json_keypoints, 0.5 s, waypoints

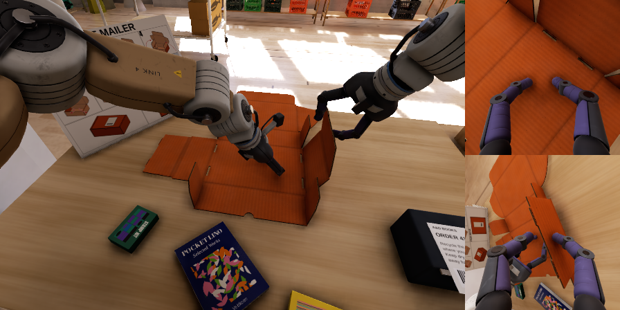R 541 -133 151, 42 32 -85, -43 -75 -50, 31, tips 0 -23 146, 0 24 147. L 528 -26 19, 36 -40 -84, -74 -67 0, 33, tips 0 25 146, 0 -25 147. Base. Head 9 44. Camera 110 12 446, 71 11 -69, 15 -99 0
{"right": {"points": [489.8, -171.8, 252.7, 551.7, -113.9, 163.9, 529.8, -152.0, 138.4], "thumb": [0.0, -23.2, 146.1], "index": [0.0, 24.2, 147.2]}, "left": {"points": [484.8, 22.3, 119.9, 508.4, -43.7, 19.0, 547.7, -8.4, 19.0], "thumb": [0.0, 24.7, 146.4], "index": [0.0, -24.8, 146.9]}, "base": [0.0, 0.0, 0.000], "head": [0.151, 0.765]}

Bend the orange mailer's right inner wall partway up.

{"right": {"points": [490.0, -144.5, 299.7, 550.9, -88.1, 210.0, 530.9, -122.8, 186.6], "index": [0.0, 19.8, 146.1]}, "left": {"points": [484.0, 22.7, 112.4, 507.3, -42.1, 10.8, 545.6, -7.7, 10.7], "thumb": [0.0, 24.9, 146.4], "index": [0.0, -23.9, 147.9]}, "base": [0.0, -0.1, 0.000]}
